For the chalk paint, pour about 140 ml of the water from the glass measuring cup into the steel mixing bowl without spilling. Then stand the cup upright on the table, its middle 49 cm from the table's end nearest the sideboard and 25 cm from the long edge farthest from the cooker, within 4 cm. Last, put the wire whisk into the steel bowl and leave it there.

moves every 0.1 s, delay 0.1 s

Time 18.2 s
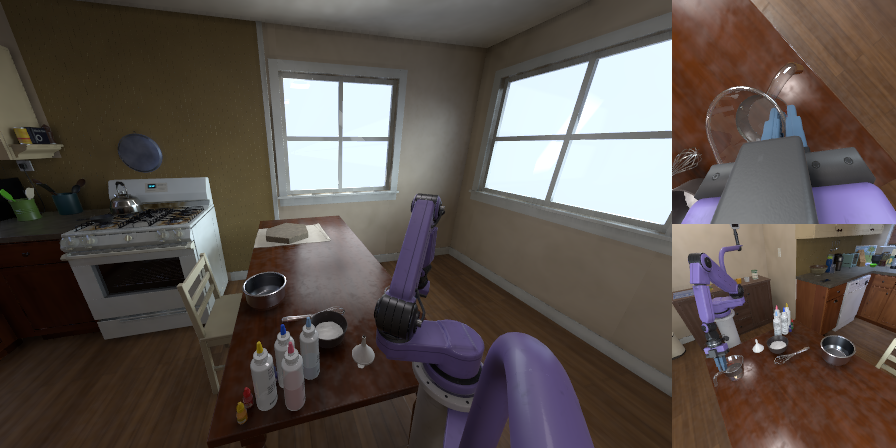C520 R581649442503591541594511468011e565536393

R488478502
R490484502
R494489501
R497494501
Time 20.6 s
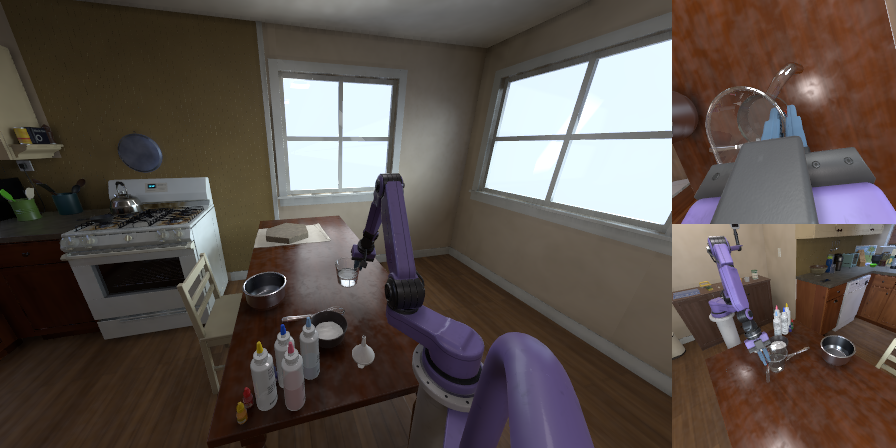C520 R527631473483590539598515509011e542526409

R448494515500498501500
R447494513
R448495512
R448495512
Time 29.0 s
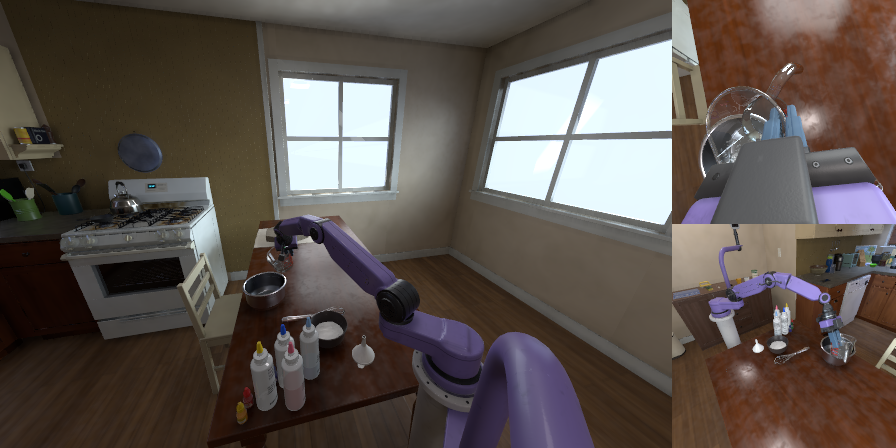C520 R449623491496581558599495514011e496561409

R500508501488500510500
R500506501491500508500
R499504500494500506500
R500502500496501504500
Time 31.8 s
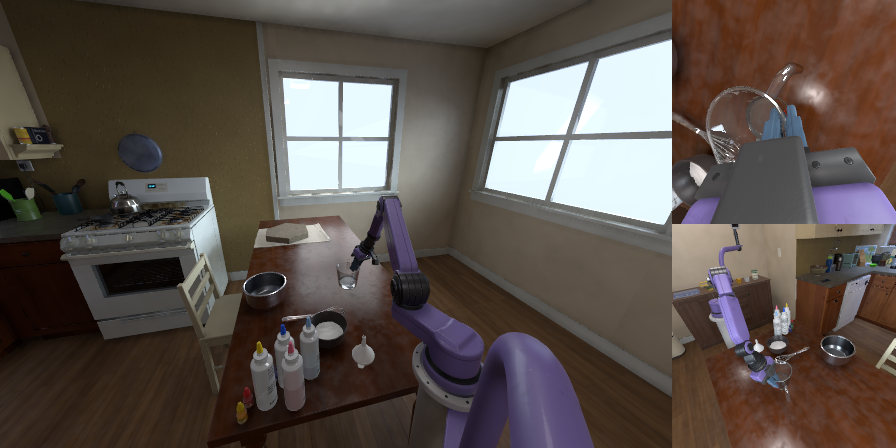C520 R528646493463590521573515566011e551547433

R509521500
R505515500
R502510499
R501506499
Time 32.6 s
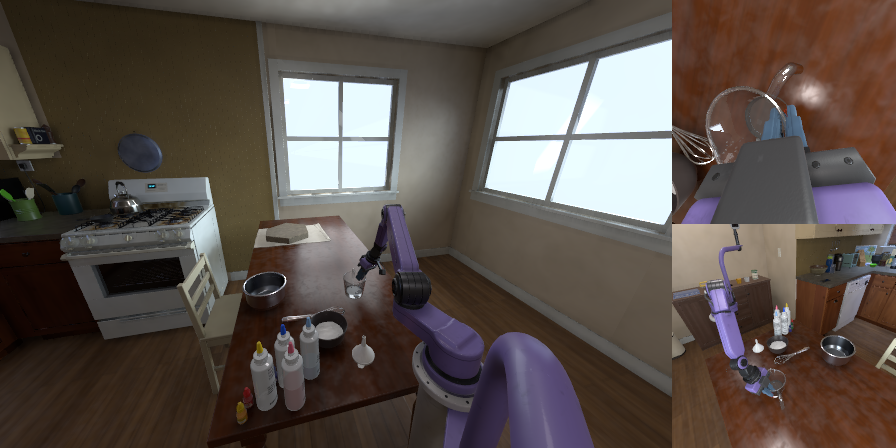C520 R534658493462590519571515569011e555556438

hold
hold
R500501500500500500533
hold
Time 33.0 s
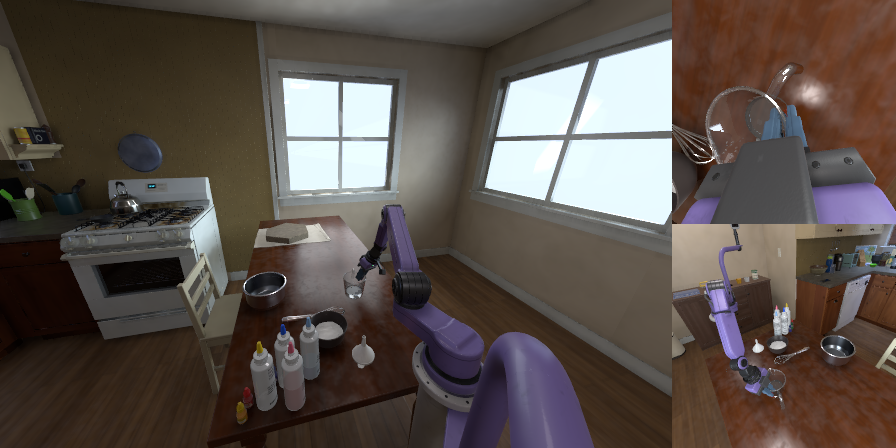C520 R534658493461590519570516569011e555556438

hold
hold
hold
hold
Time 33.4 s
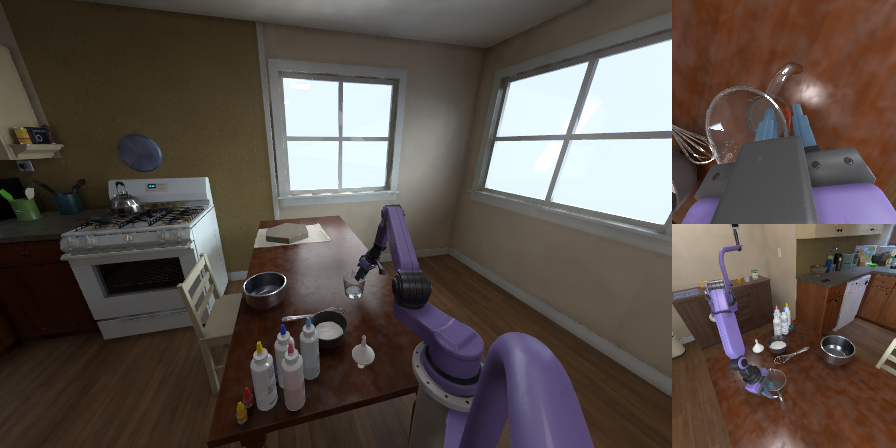C520 R534658493462590519570515569040e555556438

hold
hold
hold
hold
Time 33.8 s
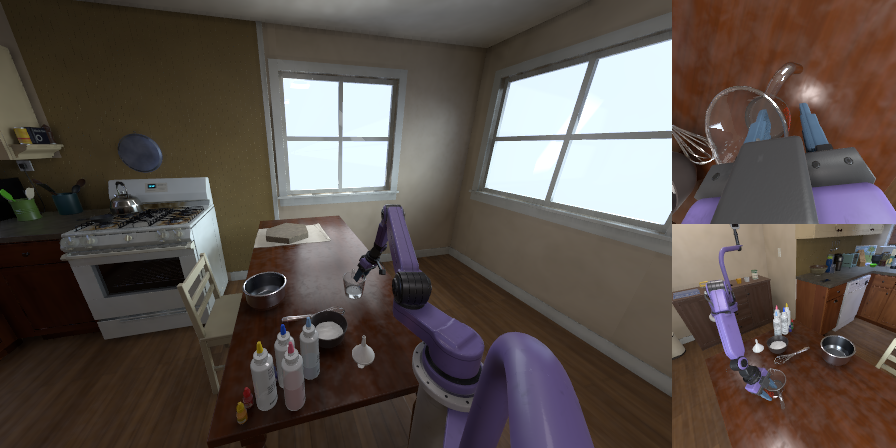C520 R534658493461590519570516569044e555556438

R500500499
hold
hold
hold
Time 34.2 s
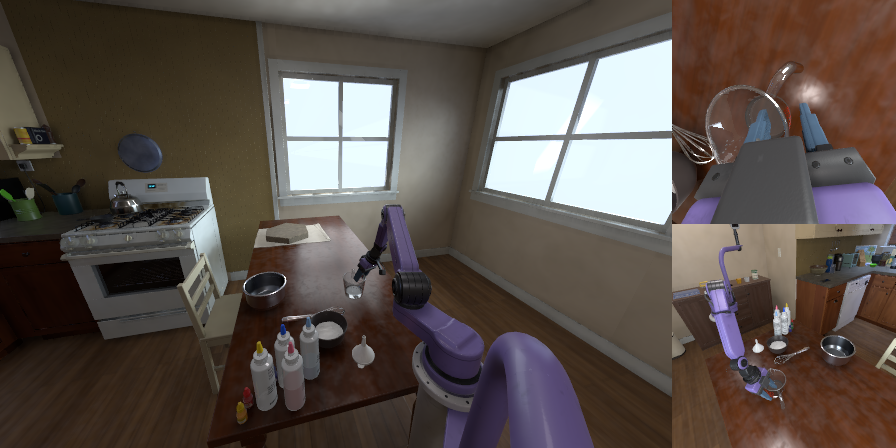C520 R534658492461590519570516569044e555556438

R502494499
R505488497500500500504
R510479496
R512470493500500500508
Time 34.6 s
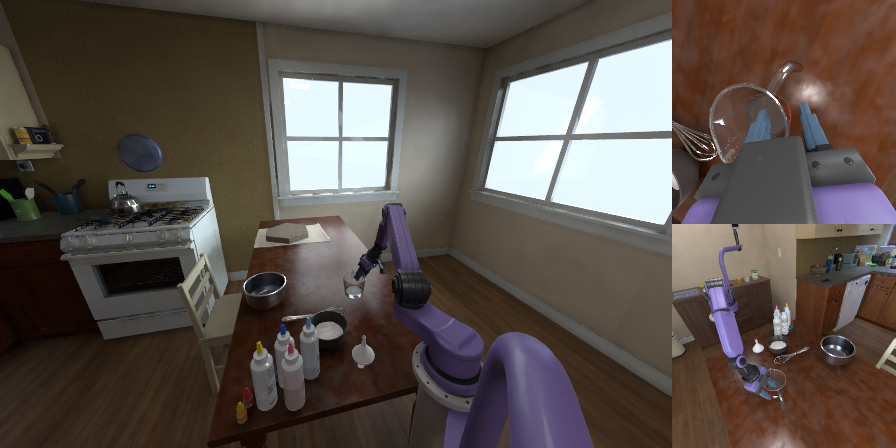C520 R535656492461590519570516569044e555554437

R510462488500498500500
R504460482500495499508
R485474475500490499500
R466492469500485499500
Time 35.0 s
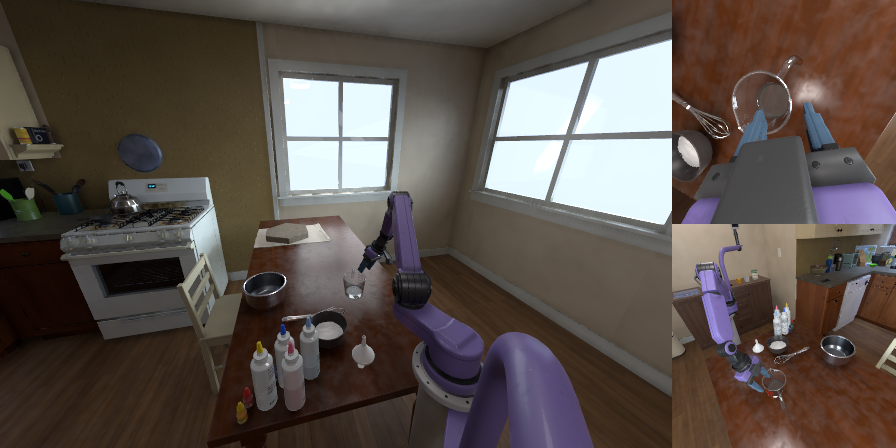C520 R539640487461590518568515572053e557541429

R456503468501483498500
R454507469501483498500
R454508469500483498500
R455508469500483498504
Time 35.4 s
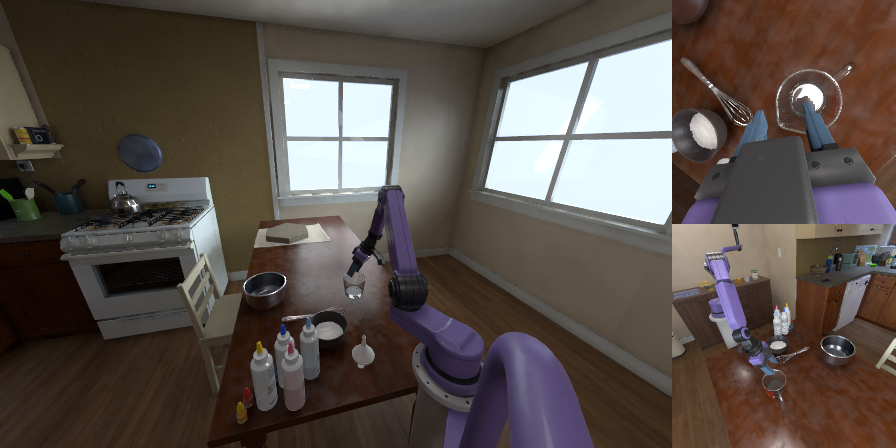C520 R522639473460591510549512586053e547537423

R455508470501483498500
R455508470501483499500
R455507470501483499500
R456507470501483499500
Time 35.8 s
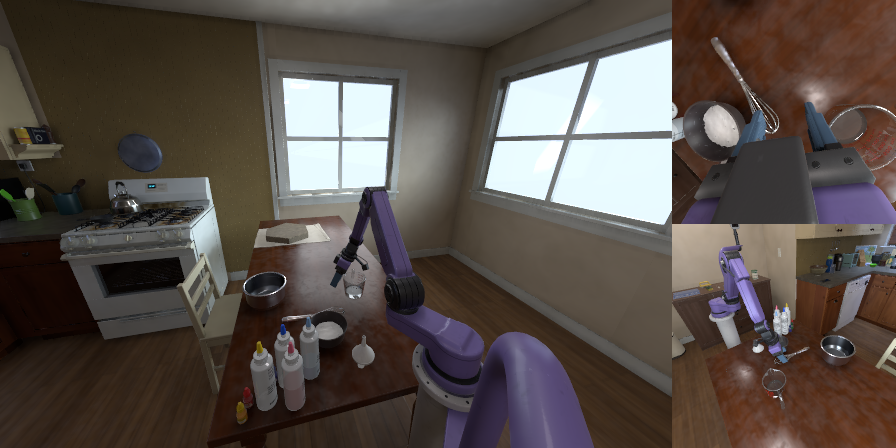C520 R501643459462592500525510596057e534537419

R456508470501483499500
R457507472502484499500
R462506475501486499500
R469505478501489499503
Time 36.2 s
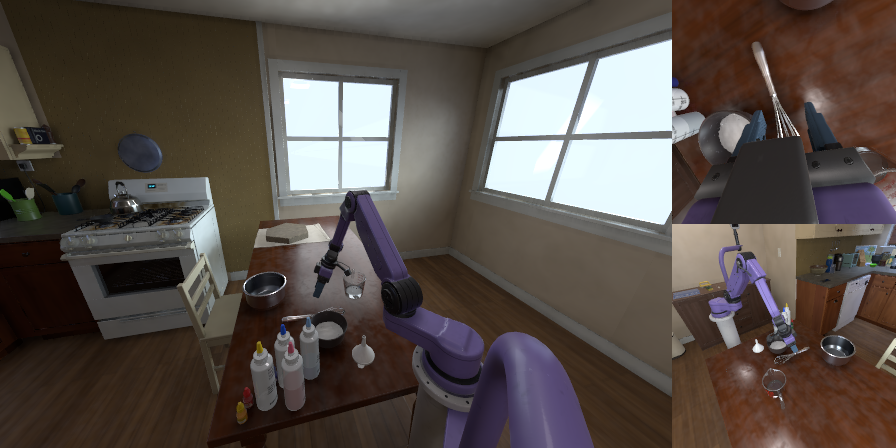C520 R482646446464593493500508600057e520539414

R479503485501492499500
R486502491500495500500
R494501496500498500500
R498500499500499500500
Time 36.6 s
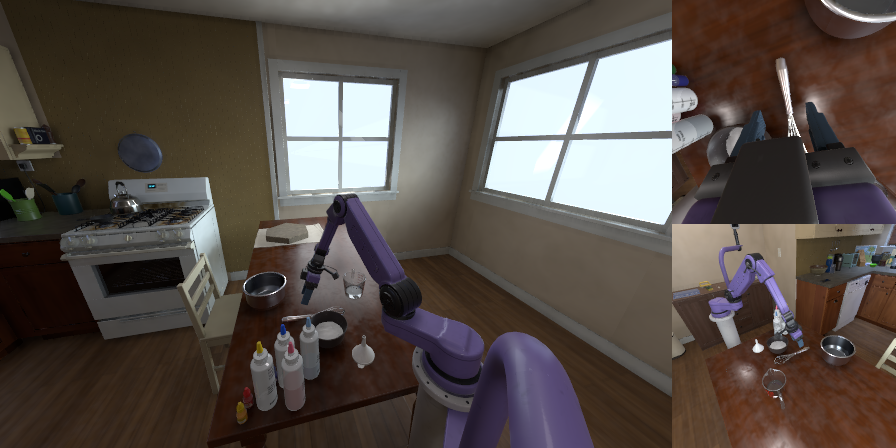C520 R472648439467594489487507599060e513541411

R500500500
hold
hold
hold
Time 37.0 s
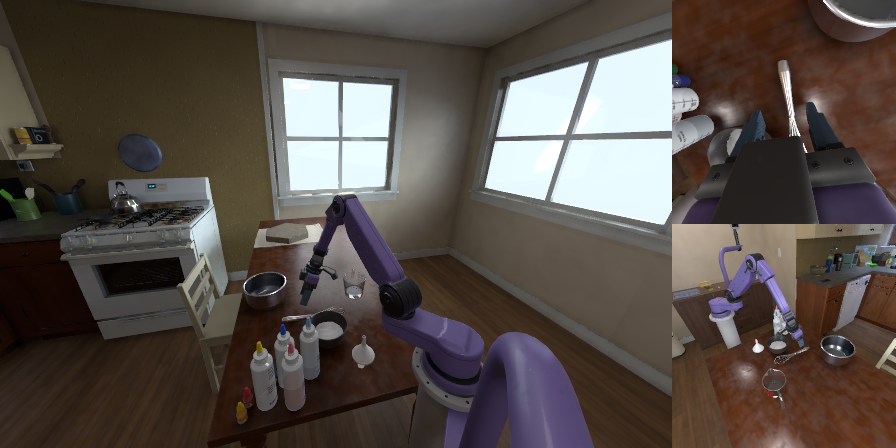C520 R471648439467594489486507599060e512541410

R497505500500500500497
R493511499500500500491
R488520499
R484527499500501500483
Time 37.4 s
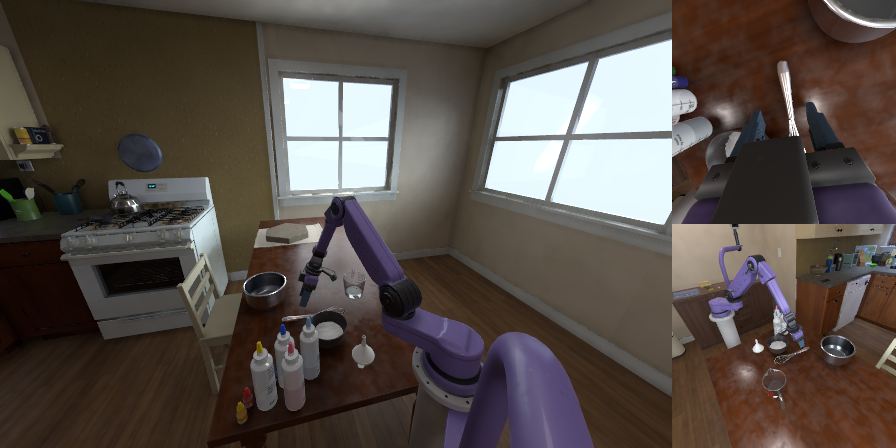C520 R470650439467594489486507599060e511543411

R481533498
R481535497500500500496
R485530498
R490523498
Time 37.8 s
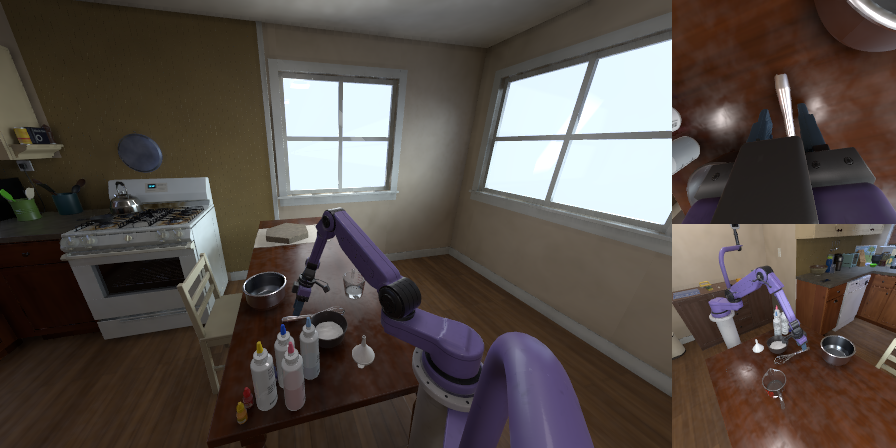C520 R462664438467594489487507599039e503555414

R494516498
R496511499
R498505500
R499501500
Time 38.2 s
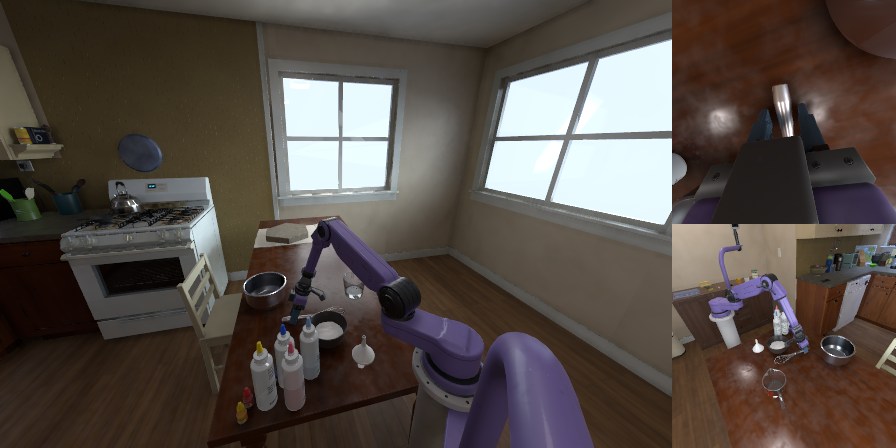C520 R459672437467594489487507599039e500562415

hold
R500500500500500500461
hold
hold
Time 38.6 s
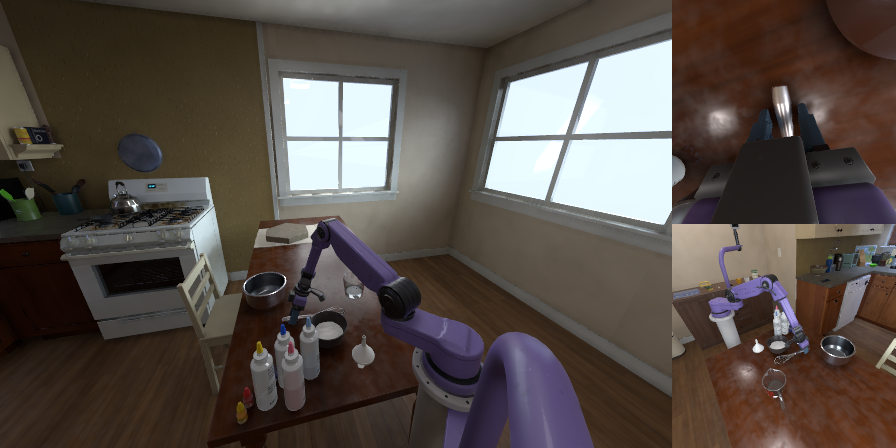C520 R459673437467594489487507599039e500562415

hold
hold
hold
hold
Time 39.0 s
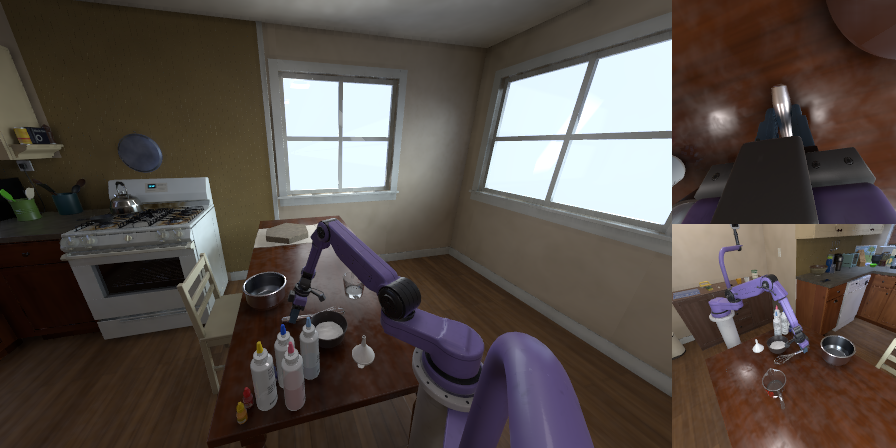C520 R459673437467594489487507599023e500562415

hold
R500495500
R500488500
R499478500
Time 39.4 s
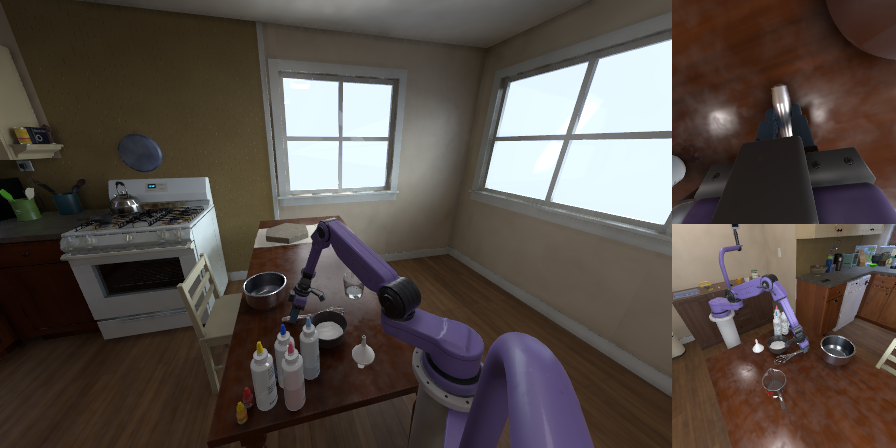C520 R459672437467594489487507599023e500562415

R499470500
R497462501
R495457503
R494460503
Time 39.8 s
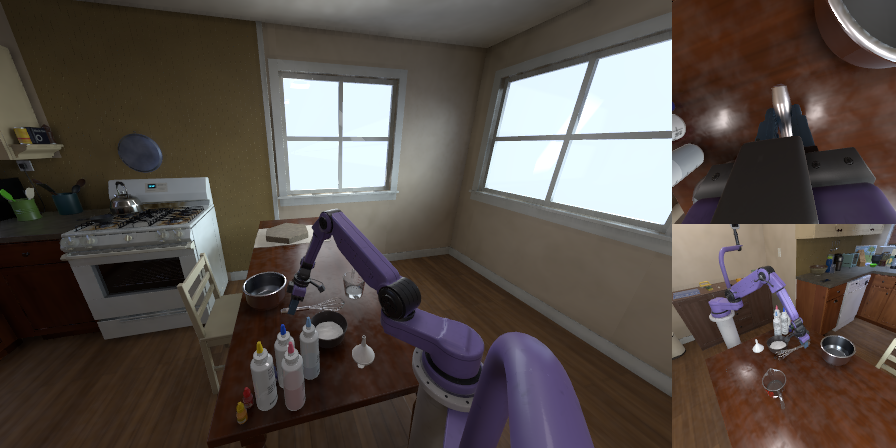C520 R458659437467594489487507599023e502552411

R494467502
R496477502
R497485502
R498493501
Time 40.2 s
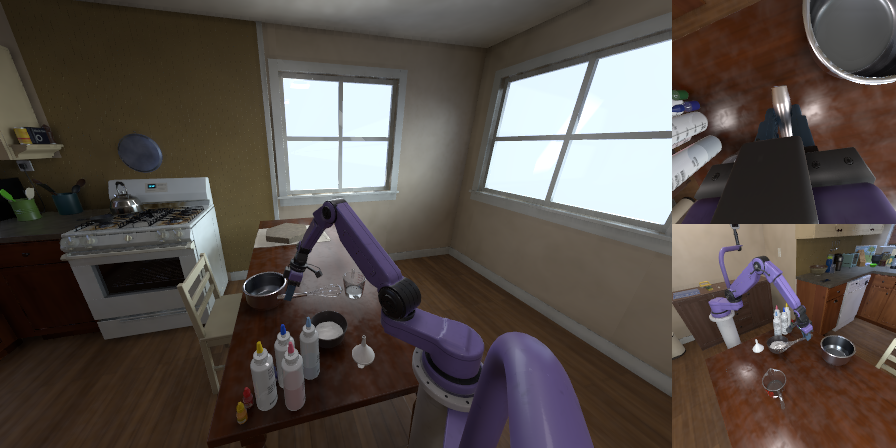C520 R456644438467594489487507599023e505544407

hold
R500500500
hold
hold
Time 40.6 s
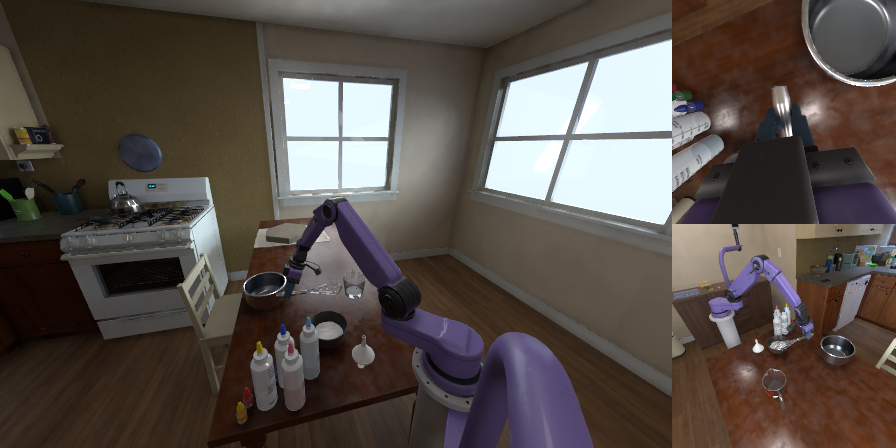C520 R455643438467594489487507599023e505543407

R495498501501500501500
R488495503502499503500
R479492504504498505500
R471490506506497507500
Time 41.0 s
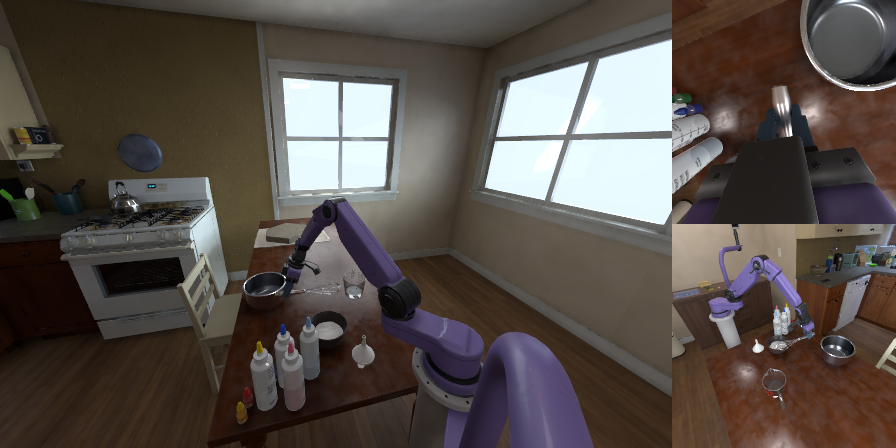C520 R453642439465593490486505599023e505543406

R463487508507496509500
R457484510508495511500
R454482510509495512500
R453482510509495512500
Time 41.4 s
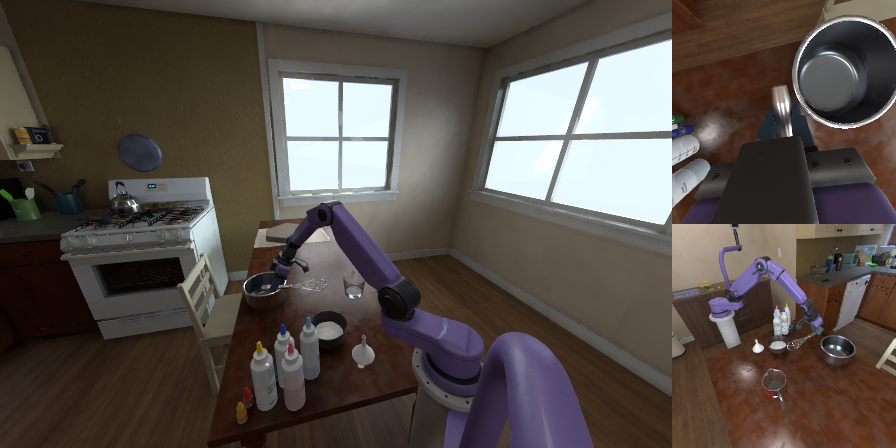C520 R437636442454589497480493598023e501545405

R454482511509495512500
R454482511509495512500
R454481511509495512500
R454482510508495512500
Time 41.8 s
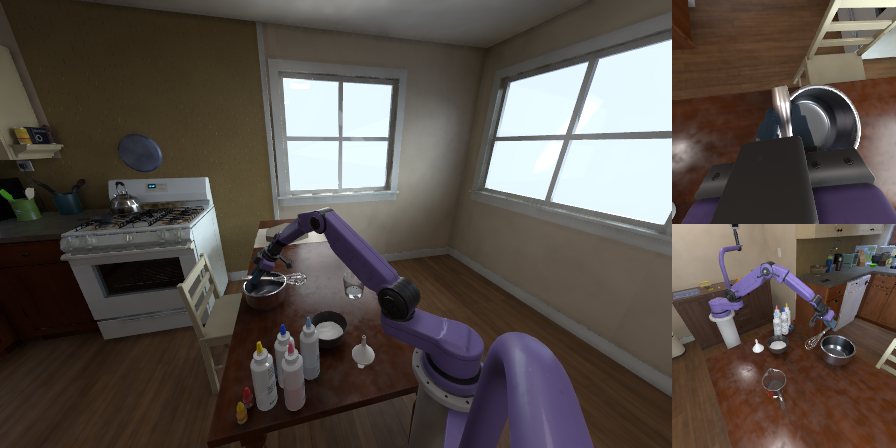C520 R416628447438579504475476594023e495552404

R455485511508496512500
R457490511507496513500
R470506508502496514500
R486524507497497515500
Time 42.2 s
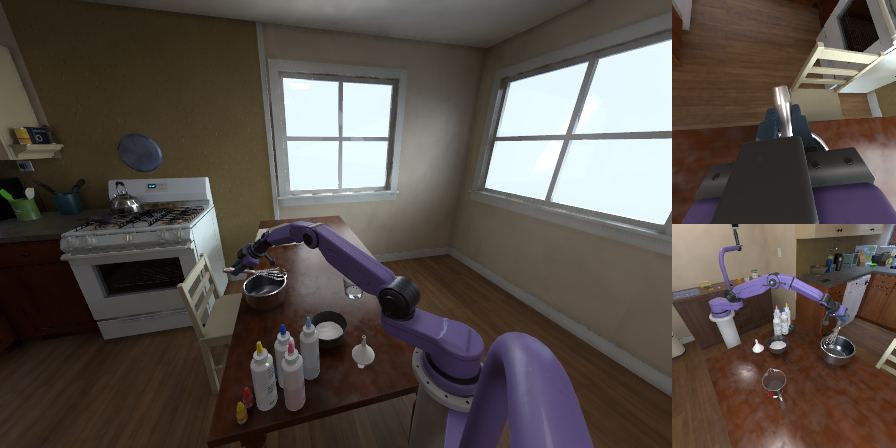C520 R396622451425566507474461588023e489566406

R497533507496499512500
R504534505496500507500
R506529504497500503500
R505521504
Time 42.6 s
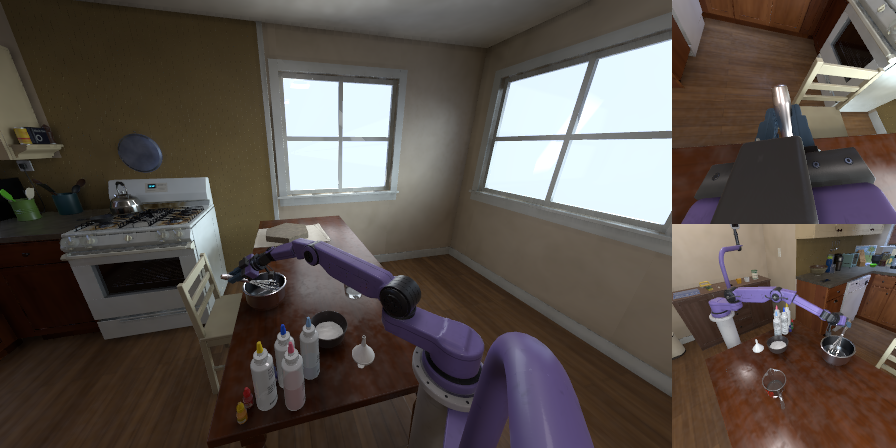C520 R393634453415552502478461590023e489581410

R502514501
R502510500
R501505500
R501502500
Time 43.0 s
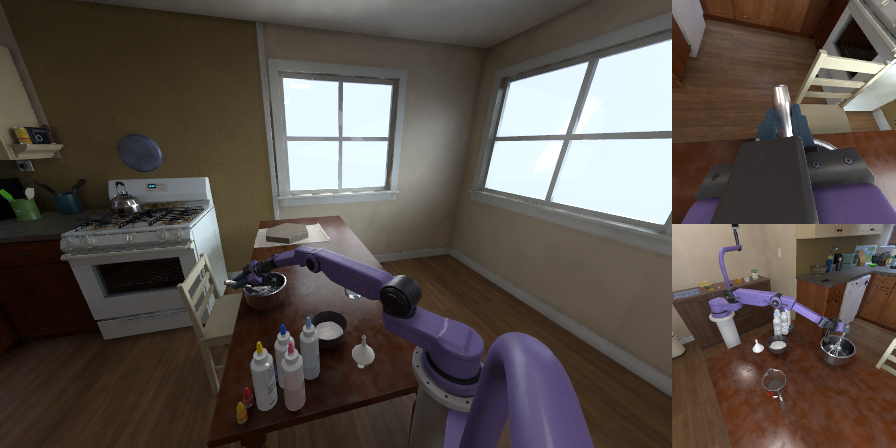C520 R395641454414551501479462590023e490588411

hold
R500500500
hold
hold
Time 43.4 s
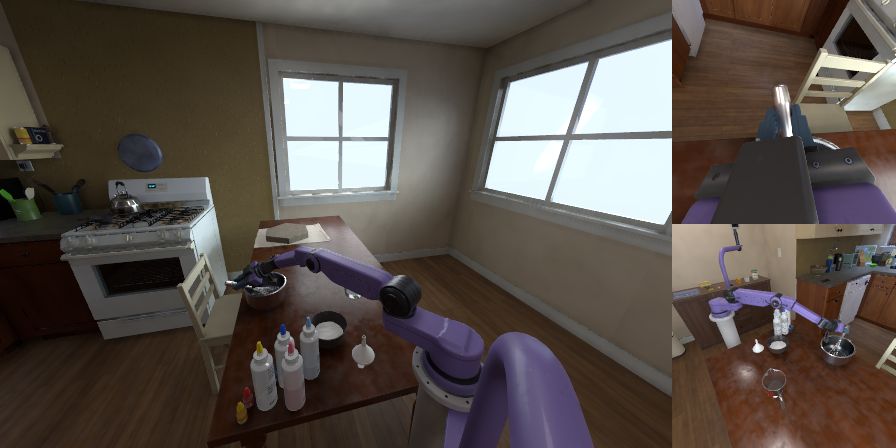C520 R395642454414551502479462590023e490588411

hold
R500500500500500500519
hold
hold
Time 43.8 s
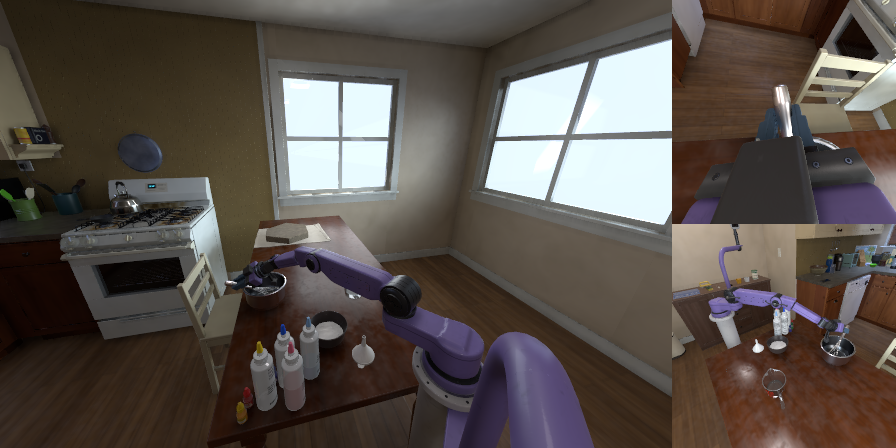C520 R395642454414551502479462590023e490588411

hold
hold
hold
hold
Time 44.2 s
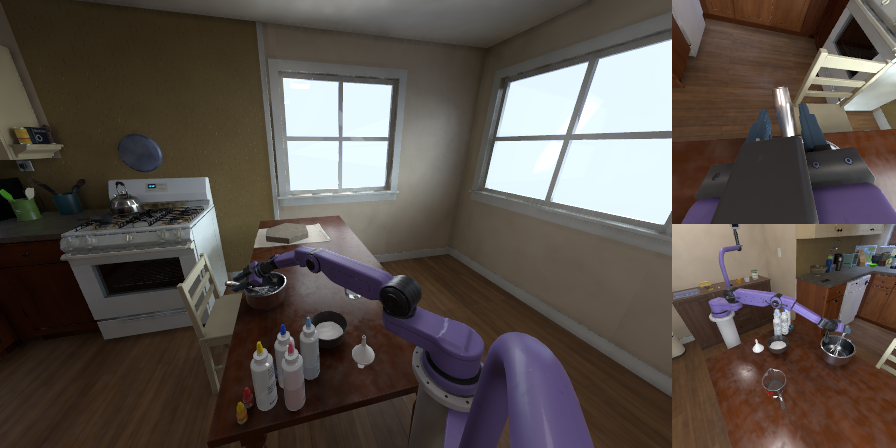C520 R395642454414551502479462590042e490588411

R504498500
R509495500500500500505
R515489500
R521482499500500500511
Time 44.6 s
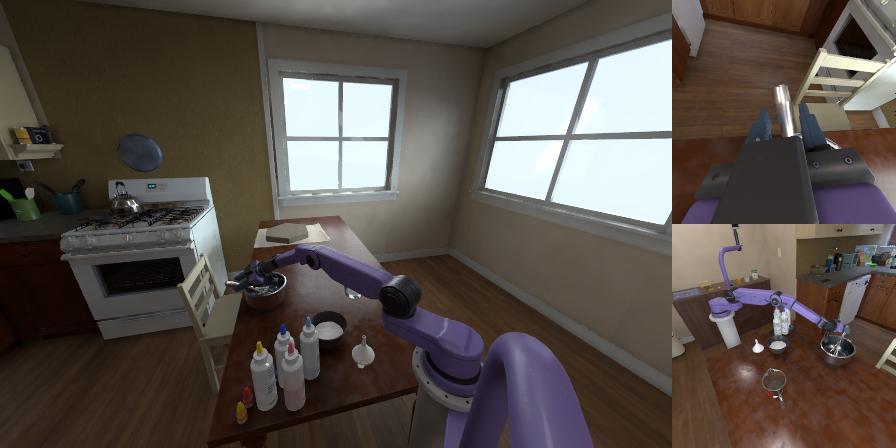C520 R397641454414551502479462590042e491584412

R524472499
R522464499500500500516
R518464500
R513468499
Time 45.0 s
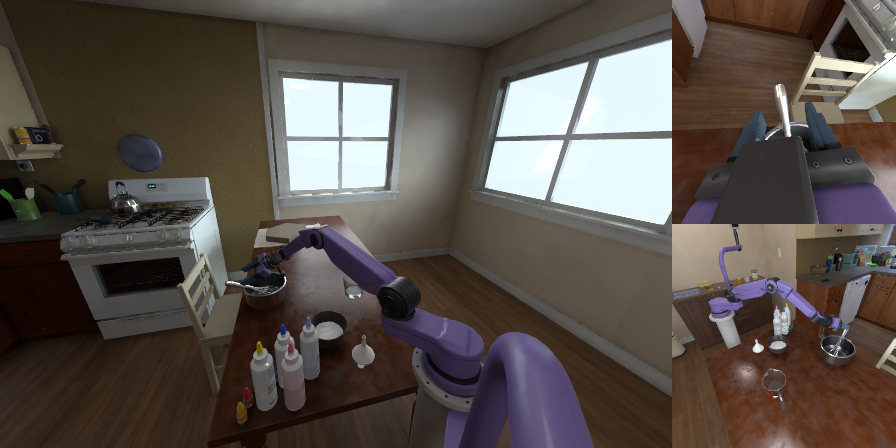C520 R406629454414551502479462590058e495564411

R509476499
R506484500
R503492500
R501497500500499500503
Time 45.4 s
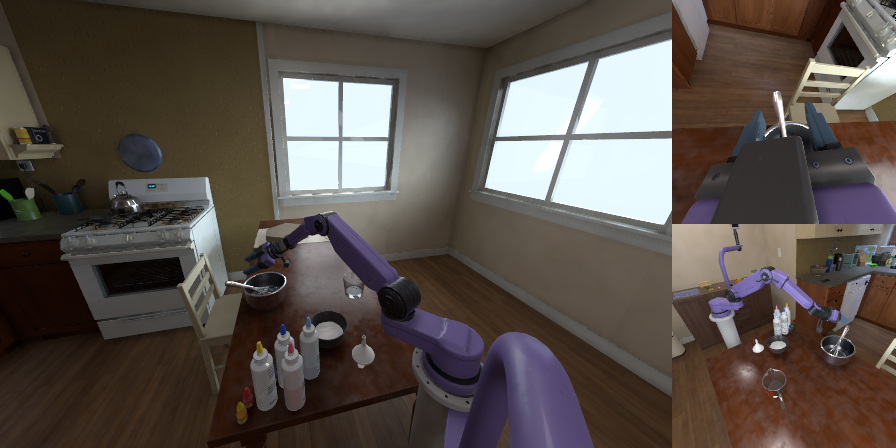C520 R411618454414551502479462590058e499554410

hold
R499500500500500500500
hold
hold
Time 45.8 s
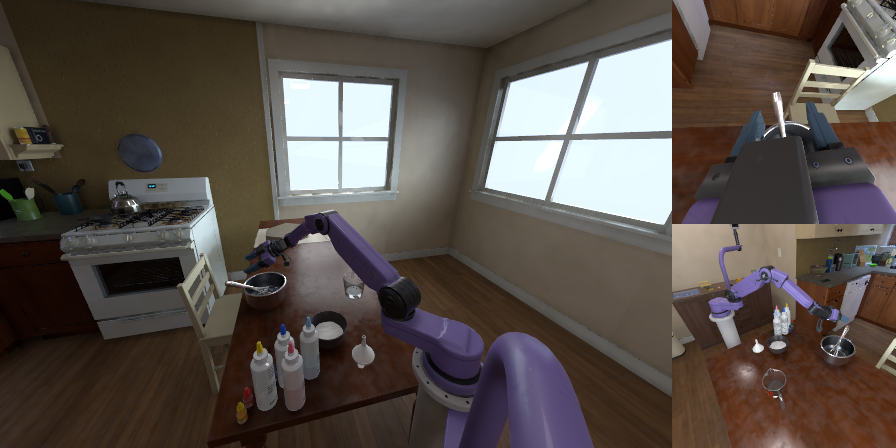C520 R411617454414551501479462590061e499554410

hold
hold
hold
hold
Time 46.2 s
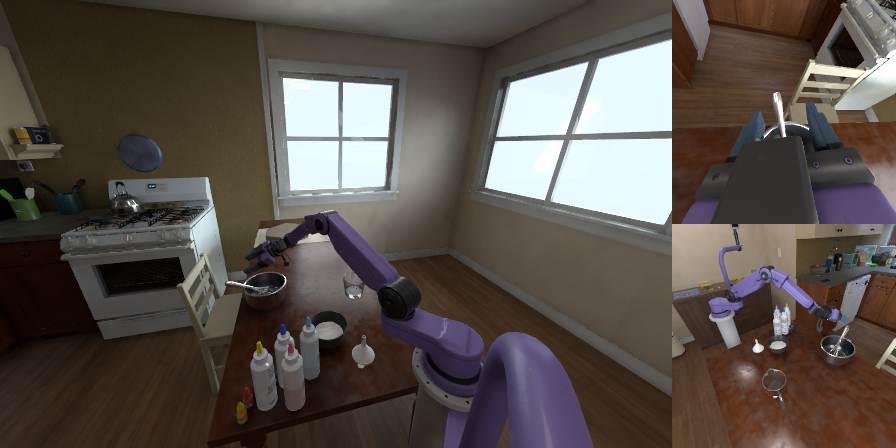C520 R411617454414551502479462590061e499554410

hold
hold
hold
hold
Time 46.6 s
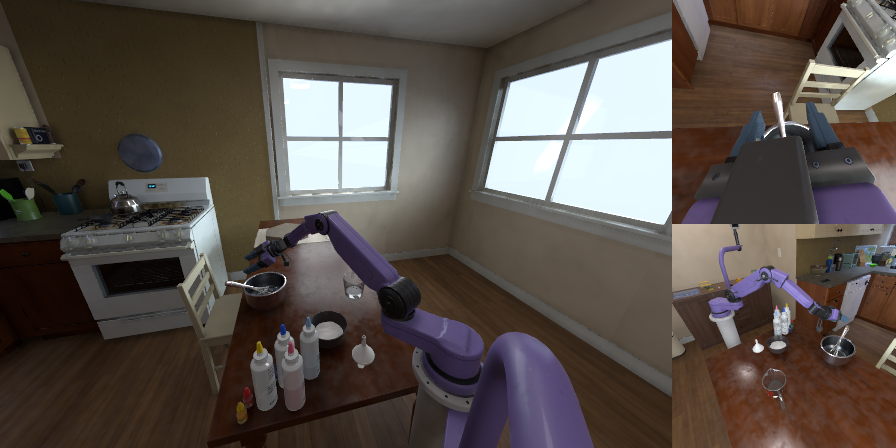C520 R411617454414551502479462590061e499554410

hold
hold
hold
hold
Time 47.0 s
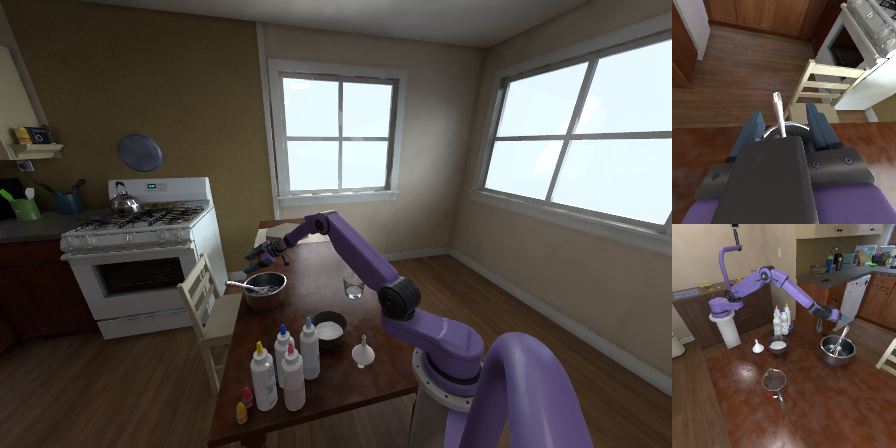C520 R411617454414551502479462590061e499554410

hold
hold
hold
hold
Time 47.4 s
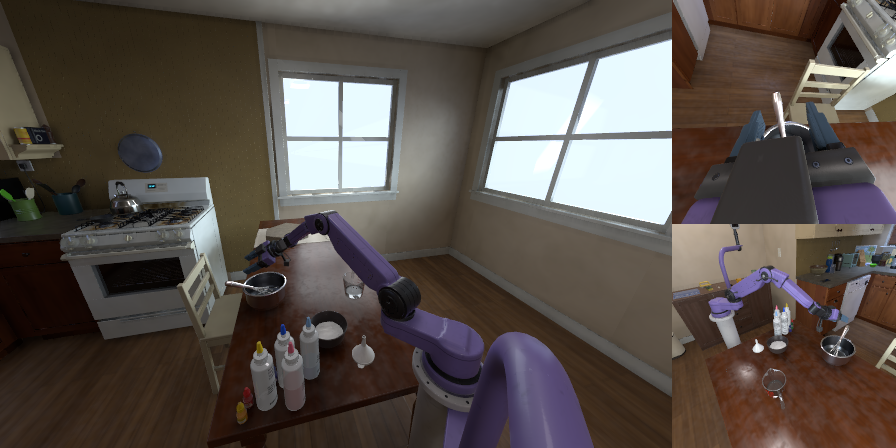C520 R411617454414551502479462590061e499554410

done
